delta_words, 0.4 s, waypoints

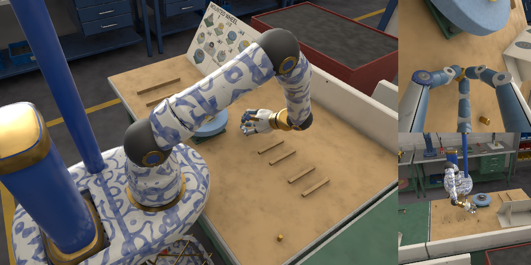R 174 715 781, -52 62 59, 50 -34 80, 10, tips 0 -14 146, 8 5 144, -13 7 147. Base. Camera 759, 0 70 72, 100 0 0

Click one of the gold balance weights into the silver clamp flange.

R right 6 down 2 away 2 tipnear 27 cw 9 tipright 1 close 10t500502499i499500500m505497497 B500500500
